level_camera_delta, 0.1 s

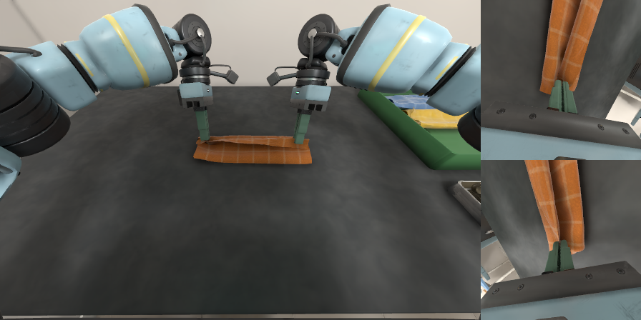R 148 272 312, -8 89 -45, 2 45 89, 2. L -93 273 328, 7 89 -45, -2 -45 -89, 2. Base. Head 0 49. Camera 312, 0 75 66, 100 0 0

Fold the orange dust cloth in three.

R500495503503500500519 L500495501503500500519 B500500500 E500499
